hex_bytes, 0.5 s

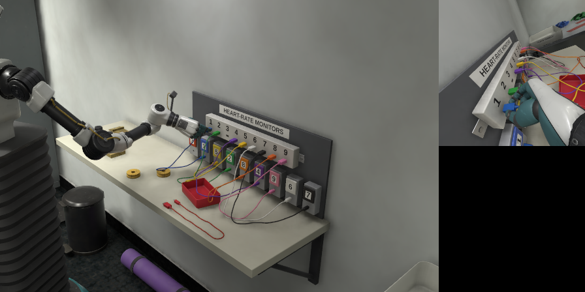R -49 766 1909, 71 45 55, 60 3 -80, 3, tips 13 35 124, 15 62 125, 6 45 63, -10 42 56, -22 42 51. Base. Camera 1829, 0 41 91, 100 -1 0

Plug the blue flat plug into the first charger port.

7DB7FD81F7F2803829FFF800800800800800800800800800800800800800800800800800800
